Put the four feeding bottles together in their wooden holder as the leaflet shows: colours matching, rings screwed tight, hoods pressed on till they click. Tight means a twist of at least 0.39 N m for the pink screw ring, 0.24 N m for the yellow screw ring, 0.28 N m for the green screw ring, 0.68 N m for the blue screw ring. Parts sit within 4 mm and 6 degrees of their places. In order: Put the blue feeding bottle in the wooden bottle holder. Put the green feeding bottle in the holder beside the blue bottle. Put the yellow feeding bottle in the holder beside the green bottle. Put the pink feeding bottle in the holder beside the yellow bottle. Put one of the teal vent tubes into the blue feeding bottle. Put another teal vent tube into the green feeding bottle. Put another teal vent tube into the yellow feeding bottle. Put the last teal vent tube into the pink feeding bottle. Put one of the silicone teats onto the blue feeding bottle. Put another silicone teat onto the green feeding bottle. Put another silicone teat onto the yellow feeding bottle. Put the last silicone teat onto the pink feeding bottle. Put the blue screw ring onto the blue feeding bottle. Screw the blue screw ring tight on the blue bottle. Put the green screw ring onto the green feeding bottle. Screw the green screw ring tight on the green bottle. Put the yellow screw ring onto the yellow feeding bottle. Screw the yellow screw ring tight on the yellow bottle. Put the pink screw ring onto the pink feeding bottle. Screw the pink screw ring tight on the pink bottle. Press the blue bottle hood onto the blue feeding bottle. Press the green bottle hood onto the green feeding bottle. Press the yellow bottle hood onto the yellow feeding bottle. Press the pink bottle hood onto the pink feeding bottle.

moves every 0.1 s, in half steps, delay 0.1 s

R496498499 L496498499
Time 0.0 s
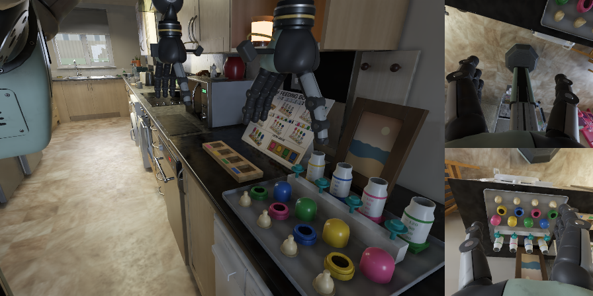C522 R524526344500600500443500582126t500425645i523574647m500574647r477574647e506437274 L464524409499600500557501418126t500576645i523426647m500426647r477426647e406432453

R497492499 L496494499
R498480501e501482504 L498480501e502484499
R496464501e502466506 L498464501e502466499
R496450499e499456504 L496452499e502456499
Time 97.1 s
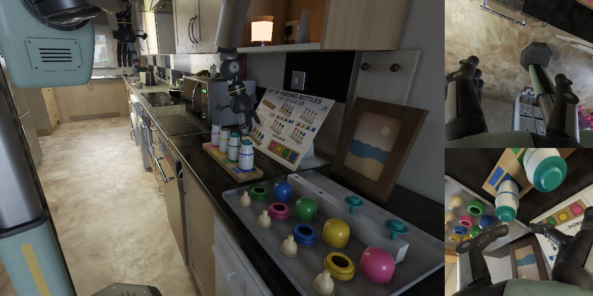C522 R524563441529595493525499597032t500475629i523602629m500524631r477603629e510454386 L393507520499600500564500423126t500576645i523426647m500426647r477426647e321429529

R565500414500500506500e520522399
R564500412500500506500e512518406
R566502412502500506500e506524408
R566504412502500506500e501526411
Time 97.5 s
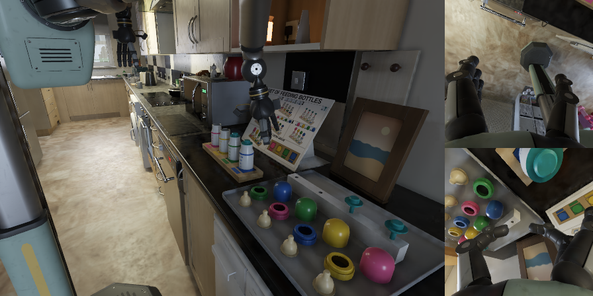C522 R538564423524597494525500597032t500475629i523602629m500524631r477603629e513458364 L393507520500600500564500423126t500576645i523426647m500426647r477426647e321429529

R567506409501500508500
R565504414501500508500e493522433
R564504412502500506500
R564506412502500506500
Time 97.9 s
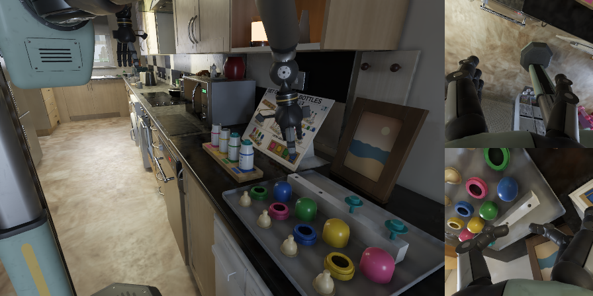C522 R553565404519598495525500597032t500475629i523602629m500524631r477603629e511463347 L393507520499600500564501423126t500576645i523426647m500426647r477426647e321429529

R564508417502500506500
R565510414500500506500
R563510415
R562512417501500502500
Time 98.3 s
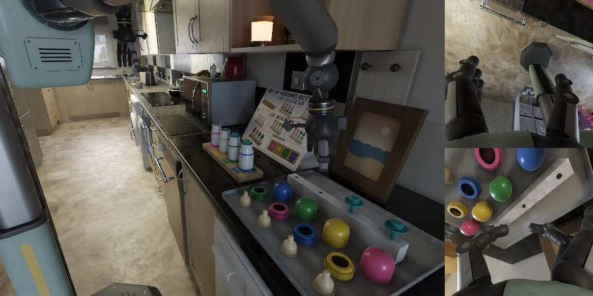C522 R567568385514599496525501597032t500475629i523602629m500524631r477603629e509465341 L393507520499600500564501423126t500576645i523426647m500426647r477426647e321429529

R555516423
R544518435
R532520454
R517518474
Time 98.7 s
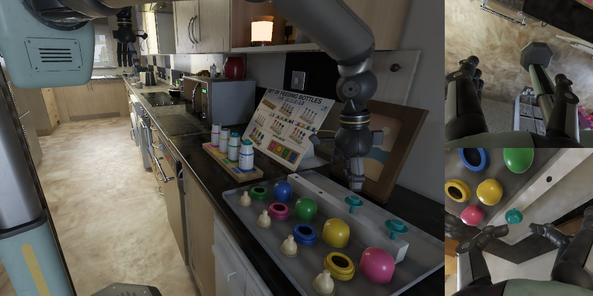C522 R578572371513599496525500597032t500475629i523602629m500524631r477603629e509469341 L393507520499600500564501423126t500576645i523426647m500426647r477426647e321429529

R505510490
hold
hold
hold
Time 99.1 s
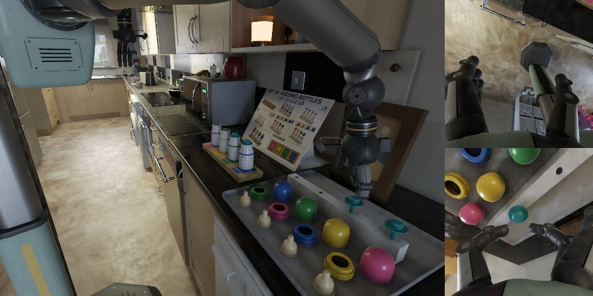C522 R579574370513599496525500597032t500475629i523602629m500524631r477603629e509470341 L393507520499600500564501423126t500576645i523426647m500426647r477426647e321429529

hold
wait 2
R496498501
R497496503
hold
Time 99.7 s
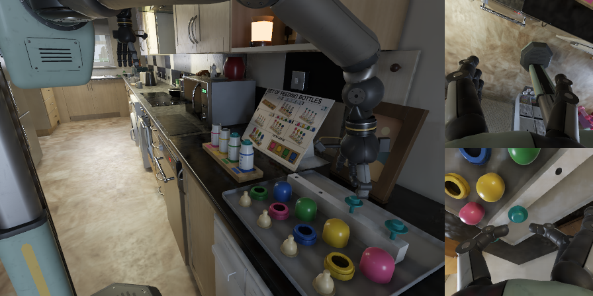C522 R579574371513599496525500597032t500475629i523602629m500524631r477603629e509470341 L393507520499600500564501423126t500576645i523426647m500426647r477426647e321429529

hold
R496498499
hold
R497508499
R496524495
R496532495
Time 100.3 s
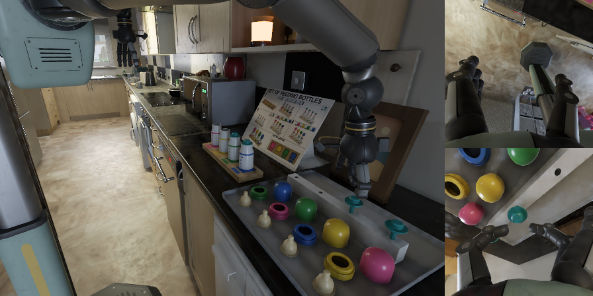C522 R579576371513599496525500597032t500475629i523602629m500524631r477603629e510471342 L393507520499600500564501423126t500576645i523426647m500426647r477426647e321429529

R497528497
R496520499
hold
hold
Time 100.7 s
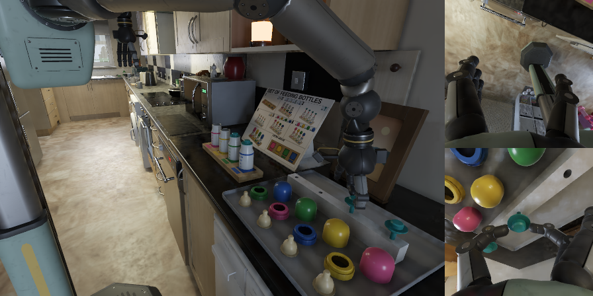C522 R578582370513599496525500597031t500475629i523602629m500523631r477603629e510474343 L393507520499600500564501423126t500576645i523426647m500426647r477426647e321429529

hold
hold
hold
hold
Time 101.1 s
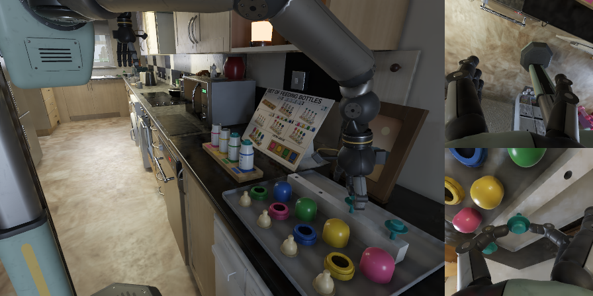C522 R578581370513599496525500597031t500475629i523602629m500523631r477603629e510474343 L393507520499600500564501423126t500576645i523426647m500426647r477426647e321429529

hold
R499498498t500504500m500496500
R499498498502502499500t500505500m500495500
Rm500495500
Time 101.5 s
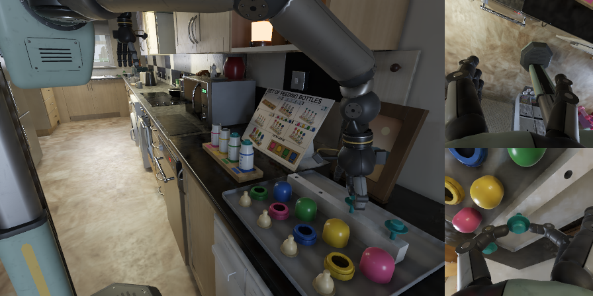C522 R578581370513599496525500597028t500476629i523602629m500522631r477603629e510474343 L393507520499600500564501423126t500576645i523426647m500426647r477426647e321429529

R498496501500500500500t500504500m500495500
Rm500495500
Rt500503500m500498500
Rt500500499i500499501m500497498
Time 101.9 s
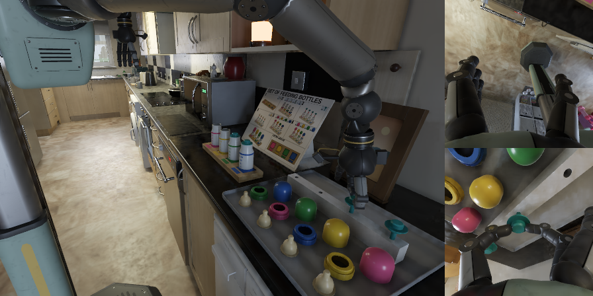C522 R579581370513599497526500597020t500479630i523602629m500517631r477603629e510474343 L393507520499600500564501423126t500576645i523426647m500426647r477426647e321429529

Rt500501498i500497502m500495497r500497502
Rt500503497i500495504m500492495r500493506
Ri500494505m500493496
R497494499t500505498i500494505m500492497r500494505
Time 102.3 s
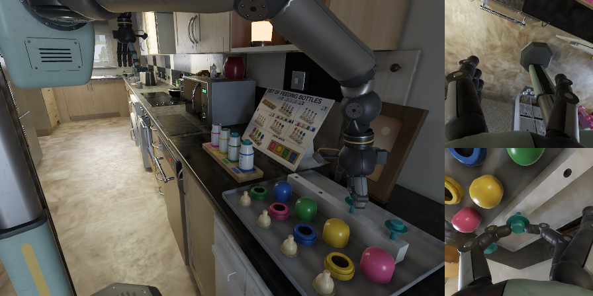C522 R579581370513599497526500597019t500479628i523599632m500516630r477599633e510474343 L393507520499600500564501423126t500576645i523426647m500426647r477426647e321429529

R496472499i500494505r500494505
R496446501i500493504r500493505
R496434501t500506498i500493504
R490432503i500493504
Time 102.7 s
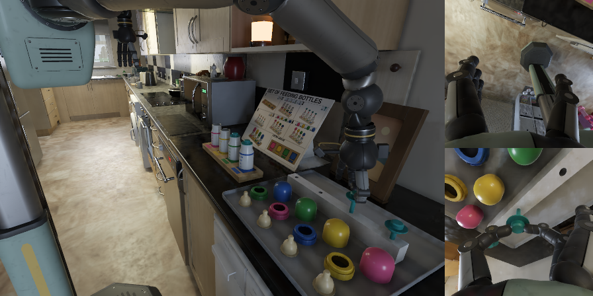C522 R579574370513599497525500597018t500480629i523591637m500515630r477591639e509470340 L393507520499600500564501423126t500576645i523426647m500426647r477426647e321429529

R469442516
R448454535i500495503m500492496
R433462553i500495503e493478485
R423464569501500502500
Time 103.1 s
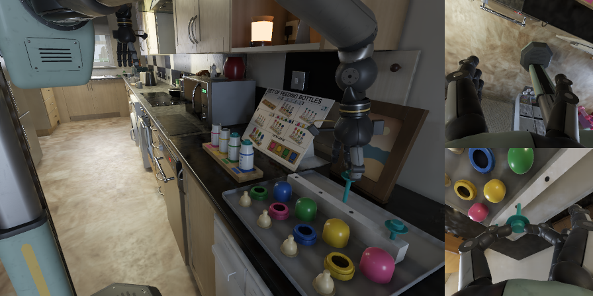C522 R571562375514599497525500597018t500480629i523585641m500516630r477586642e507465334 L393507520499600500564501423126t500576645i523426647m500426647r477426647e321429529

R419466576i500495503r500503498
R423470579
R428472582i500496502
R428472584e513484540
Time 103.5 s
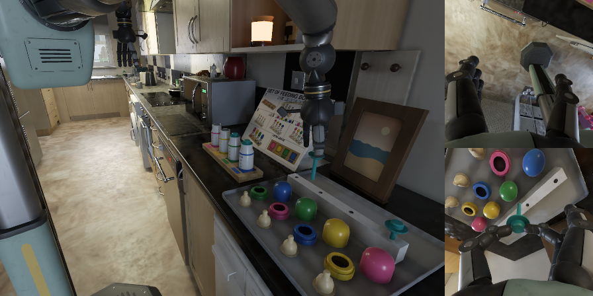C522 R555556392514599497525500597018t500480629i523580644m500516630r477586642e507462336 L393507520499600500564501423126t500576645i523426647m500426647r477426647e321429529

R429474586e515480552
R431474587e514470563
R433476587e512464570
R436476588e508458577
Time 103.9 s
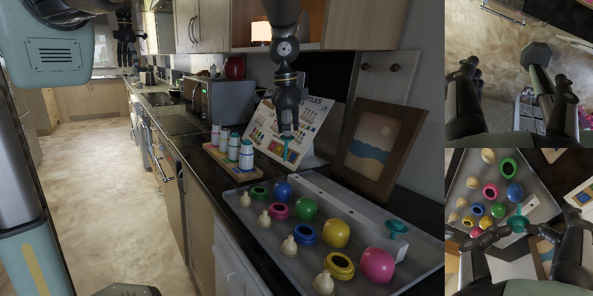C522 R540550411514599496525500597018t500480629i523578645m500516630r477586642e510456349 L393507520499600500564501423126t500576645i523426647m500426647r477426647e321429529

R438478589e505464582
R437478592e501472590
R437480592e494466594
R439480593e489468596
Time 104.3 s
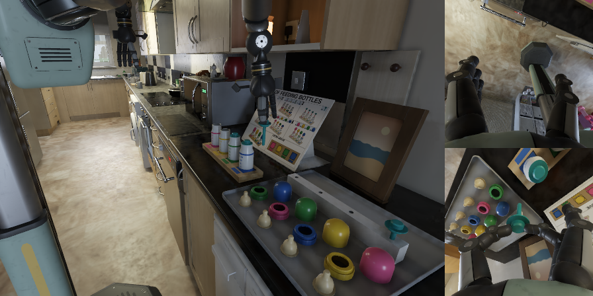C522 R527546431514599496525500597018t500480629i523578645m500516630r477586642e511448368 L393507520499600500564501423126t500576645i523426647m500426647r477426647e321429529

R441480590e487482590
R439484593503498501500e478478595
R442488594e469474600
R446490593e467488599
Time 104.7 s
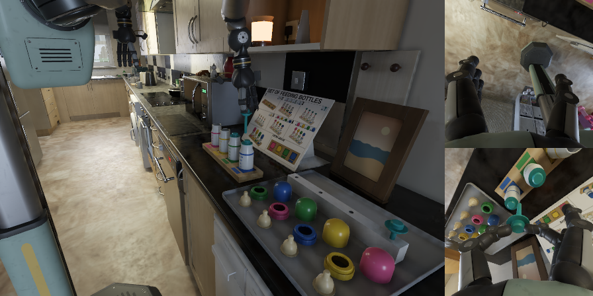C522 R514542451513599497525500597018t500480629i523578645m500516630r477586642e506442388 L393507520499600500564501423126t500576645i523426647m500426647r477426647e321429529

R444494595e465504600
R447502590e463514594
R453512582e460518586
R461520569
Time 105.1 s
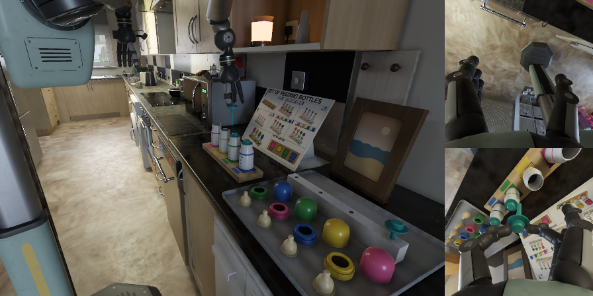C522 R503542472513599496525500597018t500480629i523578645m500516630r477586642e498444409 L393507520499600500564501423126t500576645i523426647m500426647r477426647e321429529

R476526543
R489526518
R496516501
R499504496
